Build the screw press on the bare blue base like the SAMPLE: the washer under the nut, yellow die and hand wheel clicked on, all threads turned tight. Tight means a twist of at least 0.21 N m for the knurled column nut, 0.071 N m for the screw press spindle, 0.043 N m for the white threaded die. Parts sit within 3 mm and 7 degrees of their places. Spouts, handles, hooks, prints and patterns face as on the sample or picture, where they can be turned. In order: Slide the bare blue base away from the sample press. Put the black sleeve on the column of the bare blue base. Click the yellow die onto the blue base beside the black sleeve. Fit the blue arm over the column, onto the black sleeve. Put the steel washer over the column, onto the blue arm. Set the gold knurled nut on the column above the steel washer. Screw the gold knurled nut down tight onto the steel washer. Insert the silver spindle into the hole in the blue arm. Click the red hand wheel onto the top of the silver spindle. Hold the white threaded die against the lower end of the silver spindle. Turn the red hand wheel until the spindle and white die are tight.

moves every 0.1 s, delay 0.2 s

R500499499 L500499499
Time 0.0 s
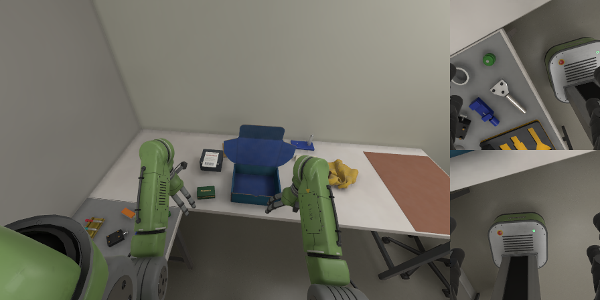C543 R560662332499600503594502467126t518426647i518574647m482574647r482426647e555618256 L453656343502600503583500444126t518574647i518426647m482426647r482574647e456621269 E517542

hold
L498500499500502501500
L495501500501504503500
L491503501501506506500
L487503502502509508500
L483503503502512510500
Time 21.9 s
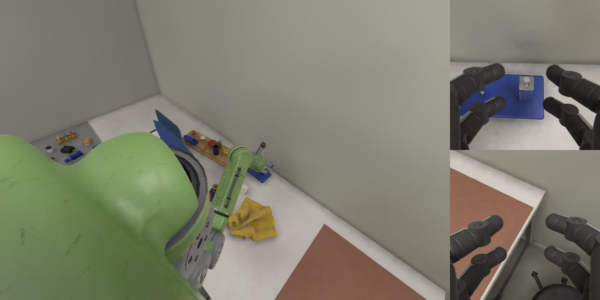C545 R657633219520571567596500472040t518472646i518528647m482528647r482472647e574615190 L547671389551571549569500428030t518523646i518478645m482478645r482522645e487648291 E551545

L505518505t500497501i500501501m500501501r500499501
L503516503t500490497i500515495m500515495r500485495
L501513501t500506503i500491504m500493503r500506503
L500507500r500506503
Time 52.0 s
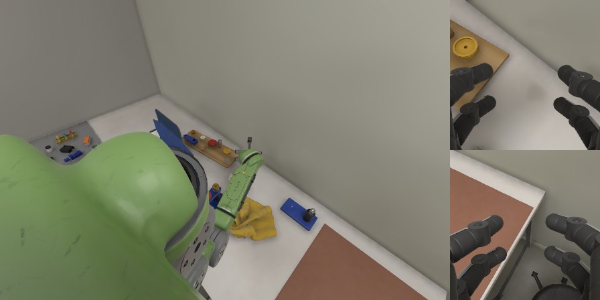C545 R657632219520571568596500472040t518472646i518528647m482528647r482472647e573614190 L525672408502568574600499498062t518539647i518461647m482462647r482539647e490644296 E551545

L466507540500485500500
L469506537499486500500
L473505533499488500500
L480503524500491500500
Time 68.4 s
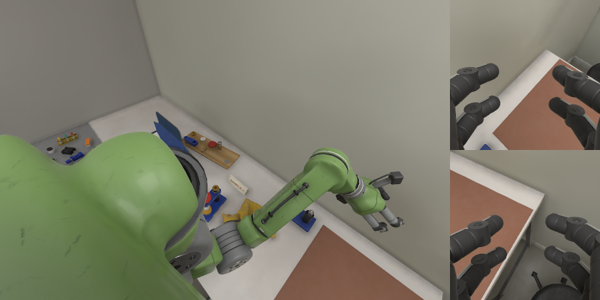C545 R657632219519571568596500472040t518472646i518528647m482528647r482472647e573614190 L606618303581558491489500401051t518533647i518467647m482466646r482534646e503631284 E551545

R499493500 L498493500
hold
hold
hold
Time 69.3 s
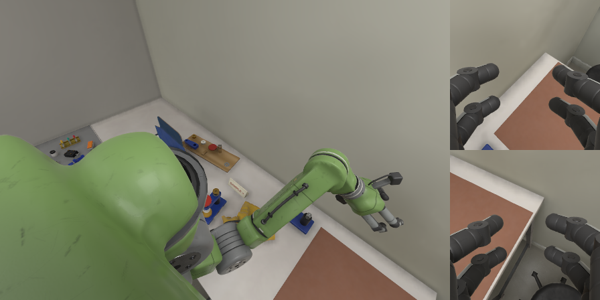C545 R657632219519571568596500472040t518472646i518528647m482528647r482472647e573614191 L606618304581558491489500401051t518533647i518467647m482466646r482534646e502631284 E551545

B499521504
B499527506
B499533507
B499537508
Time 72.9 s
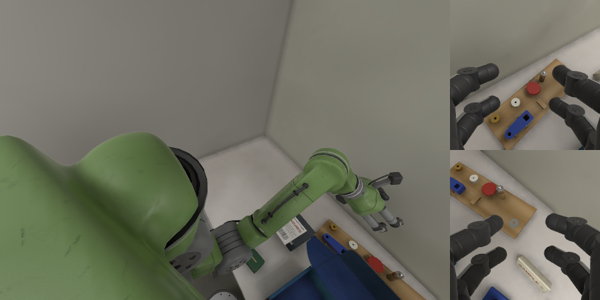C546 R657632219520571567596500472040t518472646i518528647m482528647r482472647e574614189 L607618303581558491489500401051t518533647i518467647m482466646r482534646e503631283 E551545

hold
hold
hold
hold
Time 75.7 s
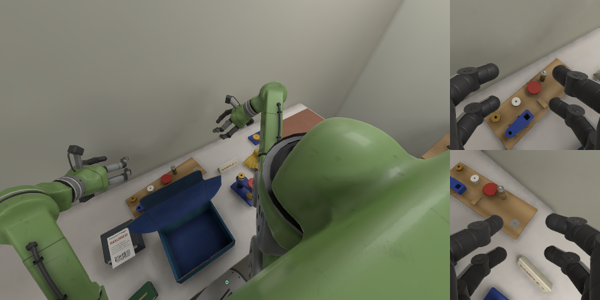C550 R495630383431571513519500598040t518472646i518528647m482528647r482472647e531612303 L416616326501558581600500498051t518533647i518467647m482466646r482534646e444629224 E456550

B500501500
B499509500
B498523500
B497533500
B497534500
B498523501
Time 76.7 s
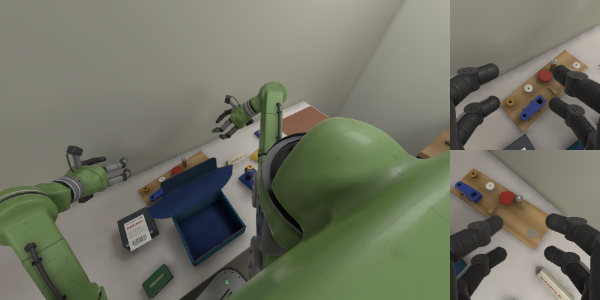C549 R497629385432572514519499598040t518472646i518528647m482528647r482472647e535612308 L417616327502558582600499498051t518533647i518467647m482466646r482534646e448629229 E456550

hold
hold
hold
hold
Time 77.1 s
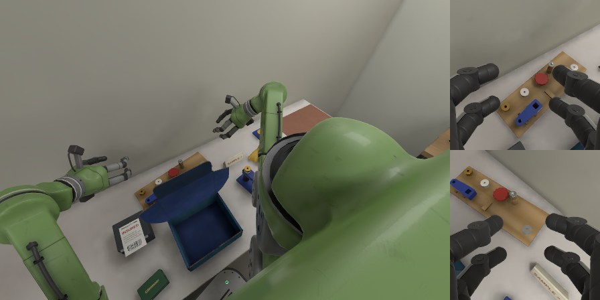C550 R495631382431571513519501598040t518472646i518528647m482528647r482472647e529612300 L415616325501559581600501498051t518533647i518467647m482466646r482534646e442629221 E456550

hold
hold
R503501502 L503507504498502500500
L502515503495505500500
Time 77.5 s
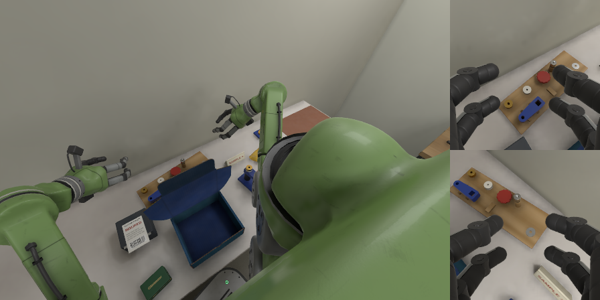C550 R496630384431571514519500598040t518472646i518528647m482528647r482472647e532612304 L416616326502558581600500498051t518533647i518467647m482466646r482534646e445629225 E456550

L501526504492509501500
R498498496 L502535507490513501500
L503540509489514502500
L504542511488514503500
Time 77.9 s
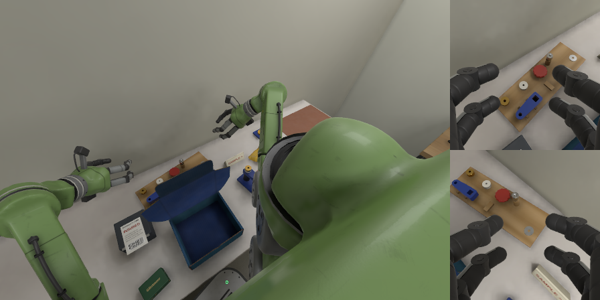C550 R495630383431571513519500598040t518472646i518528647m482528647r482472647e531612302 L416625328509565575599500488051t518533647i518467647m482466646r482534646e442628227 E456550

L505542512488514503500
L506541511488515504500
L506541511489515505500
L505542510489514505500
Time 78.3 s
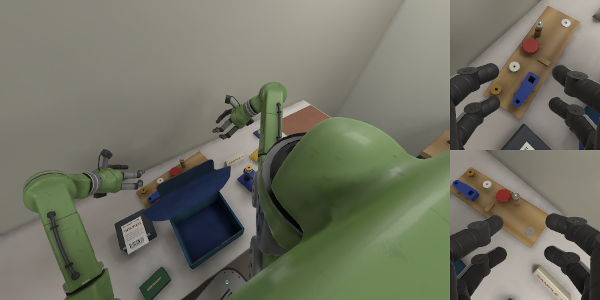C550 R495630383431571513519500598040t518472646i518528647m482528647r482472647e531612302 L419644333521578559595500467051t518533647i518467647m482466646r482534646e439627235 E456550

L504542510489514506500
L505542510490514507500
L505541511490514507500
L506541511490514508500
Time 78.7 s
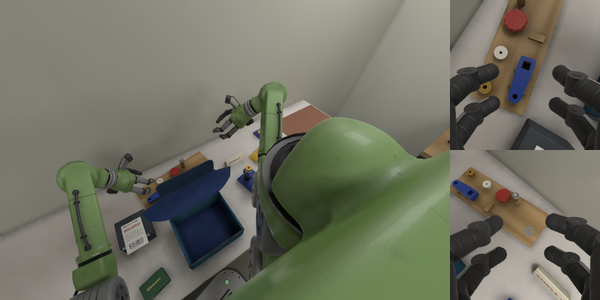C550 R495630383431571513519500598040t518472646i518528647m482528647r482472647e531612302 L421662337525588540585500447051t518533647i518467647m482466646r482534646e437624245 E456550

L505538510492513508500
L505534508494511507500
L504525506496508506500
L502516503497505504500
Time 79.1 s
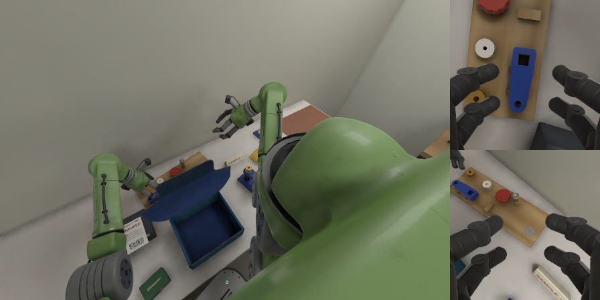C550 R495630383431571513519500598040t518472646i518528647m482528647r482472647e531612302 L423680342522595522572499431051t518533647i518467647m482466646r482534646e437620256 E456550

L501507500499503502500
L500501499500501501500
hold
hold
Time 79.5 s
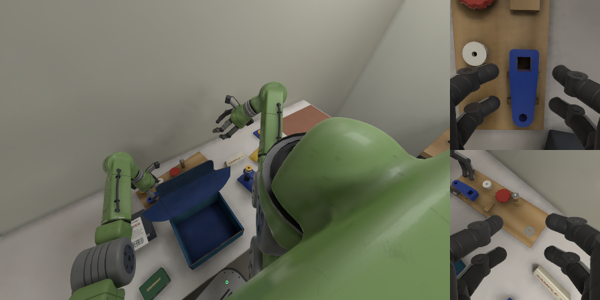C550 R495630383431571513519500598040t518472646i518528647m482528647r482472647e531612302 L424687343519597516567499426051t518533647i518467647m482466646r482534646e437619260 E456550

hold
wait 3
L500498498
hold
hold
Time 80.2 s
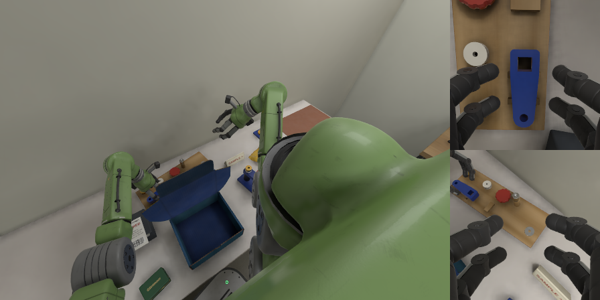C550 R495630383431571513519500598040t518472646i518528647m482528647r482472647e531612302 L424686343518597516567500426051t518533647i518467647m482466646r482534646e437619260 E456550

hold
L499507499
L499515499t500497500i500503500m500503500r500497500
L499519498t500495500i500504500m500505500r500495500
L499518499i500504500
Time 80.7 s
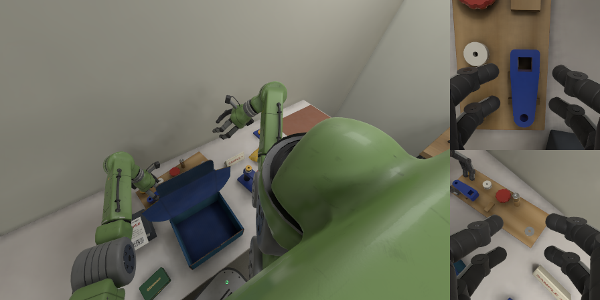C550 R495630383431571513519500598040t518472646i518528647m482528647r482472647e531612302 L423689343518597516567500426051t518533647i518467647m482466646r482534646e437619261 E456550

L500516498t500496499i500506499m500506499r500494499
L500512498t500499500i500501500m500502500r500498500
L500507498
Lr500501501
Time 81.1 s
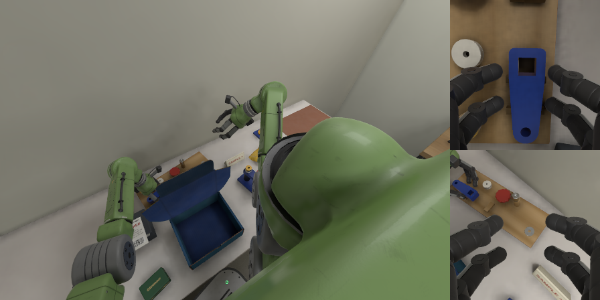C550 R495630383431571513519500598040t518472646i518528647m482528647r482472647e531612302 L423696343519597516567499426040t518528646i518472646m482472646r482528646e437619262 E456550

hold
Lt500497500i500503500m500502500r500498500
Lt500498499m500503499r500497499
Lt500493498i500511497m500511497r500489497
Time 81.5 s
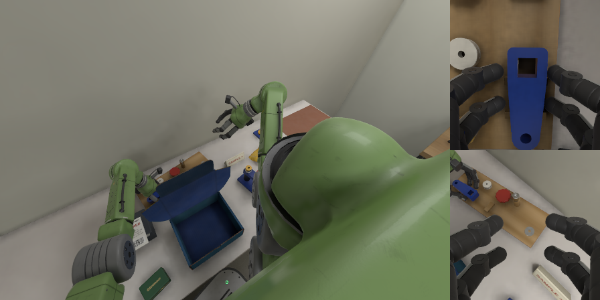C550 R495630383431571513519500598040t518472646i518528647m482528647r482472647e531612302 L423697344518597516567500426040t518528647i518472647m482472646r482528647e436619262 E456550

Lt500487496i500518494m500518494r500481494
Lt500484495i500522492m500521493r500478493
Lr500481494
hold
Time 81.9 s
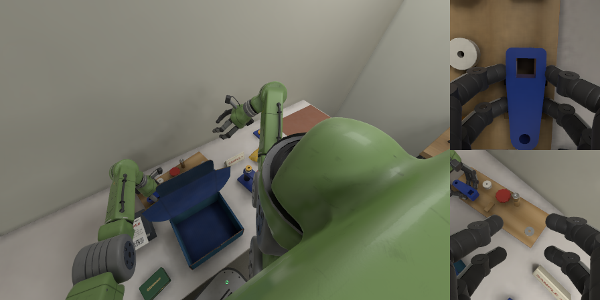C550 R495630383431571513519500598040t518472646i518528647m482528647r482472647e531612302 L423698344518597516567500426031t518524645i518476645m482479645r482522645e436619262 E456550

Lt500487496i500520493m500517495
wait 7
L500498497
hold
hold
hold
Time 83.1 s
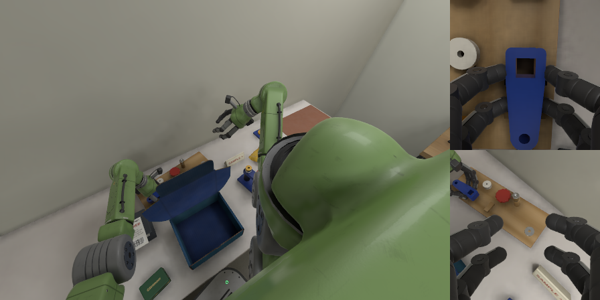C550 R495630383431571513519500598040t518472646i518528647m482528647r482472647e531612302 L423698343518597516567500426031t518524646i518476645m482479645r482522645e437619261 E456550

L500489499m500518493
L501477500e501500498
L502462502e502497499
L504451503
L505443506
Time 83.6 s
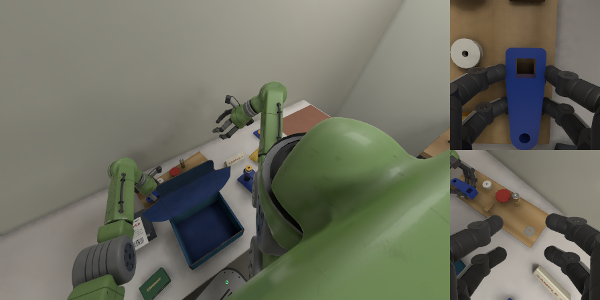C550 R495630383431571513519500598040t518472646i518528647m482528647r482472647e531612302 L424692343518597516567500426031t518524646i518477645m482479645r482522646e437620260 E456550

L506442508
L507441509
L507441509
L506442508
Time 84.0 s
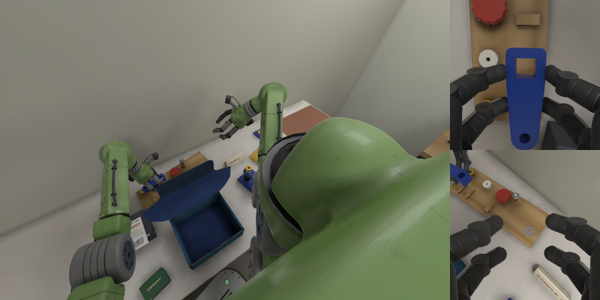C550 R495630383431571513519500598040t518472646i518528647m482528647r482472647e531612302 L425669347518597517567500426031t518524646i518477645m482479645r482522646e438612263 E456550

L506443508
L506446507
L505451506e500470512
L504464503
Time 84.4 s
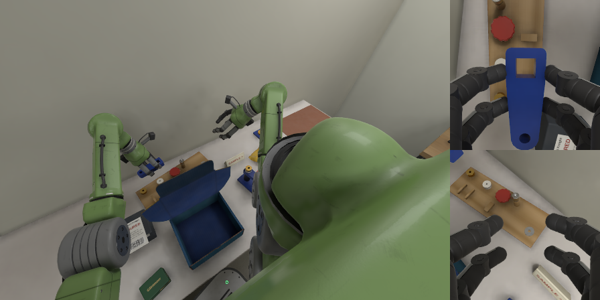C550 R495630383431571513519500598040t518472646i518528647m482528647r482472647e531612302 L428646351518597517567500426031t518524646i518477645m482479645r482522646e438598268 E456550

L503476502
L502487500
hold
hold
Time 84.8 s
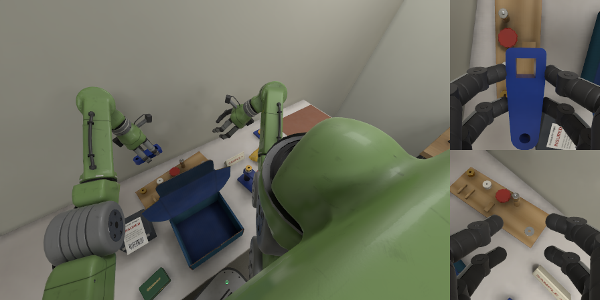C550 R495630383431571513519500598040t518472646i518528647m482528647r482472647e531612302 L430632353518597517567500426031t518524646i518477645m482479645r482522646e438591271 E456550

hold
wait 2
B500498500
B500494499
L500498498 B500489498
